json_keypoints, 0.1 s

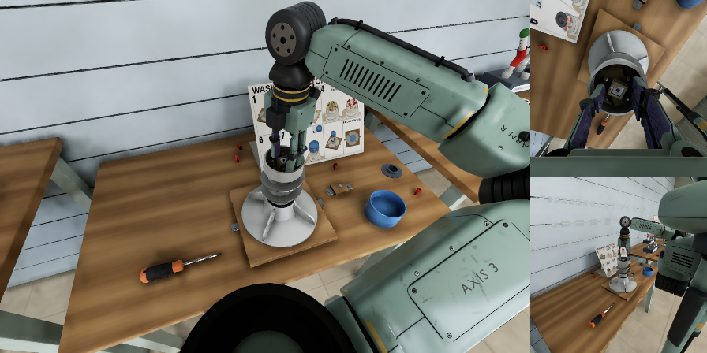R 608 -30 254, 0 0 -100, -69 -73 0, 43. Base. Head 2 49. Camera 234 2 608, 66 2 -75, 3 -100 0
{"arm": {"points": [608.2, -30.6, 374.2, 629.7, -7.5, 254.2, 586.3, -53.3, 254.2]}, "base": [0.0, 0.0, 0.000], "head": [0.032, 0.850]}

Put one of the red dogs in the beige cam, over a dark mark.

{"arm": {"points": [609.2, -29.6, 402.2, 630.8, -6.6, 282.2, 587.0, -52.0, 282.2]}, "base": [0.1, -0.2, 0.000]}
